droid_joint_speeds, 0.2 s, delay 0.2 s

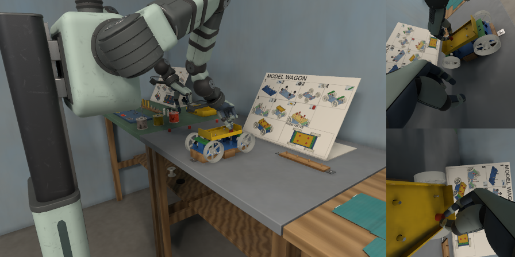R joints 120 -10 39 111 45 30 -11, 490 -21 101, 23 -31 -92, 87 50 5, 0, tips 11 31 104, 13 48 105, 5 37 60, -9 34 53. L joints 140 49 15 124 9 -6 -85, 422 201 142, 0 0 -100, -54 84 0, 13, tips 13 -21 104, 13 -58 105, 5 -36 62, -9 -34 56. Torso joints 757. Base. Camera -120 -728 374, 51 81 -28, 84 -54 -4

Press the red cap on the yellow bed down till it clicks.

[0.24, 0.09, 0.10, 0.17, 0.02, -0.10, 0.01, 1.00, -0.011, -0.021, 0.006, -0.005, 0.025, 0.009, 0.000, 0.000, 0.000, 0.000, 0.000, 0.000, 0.17, 0.16, -0.22, 0.17, 0.10, 0.43, 0.04, 0.83, 0.000, 0.000, 0.000, 0.000, 0.000, 0.000, 0.000, 0.000, 0.000, 0.000, 0.000, 0.000, 0.000, 0.000, 0.000, 0.00]
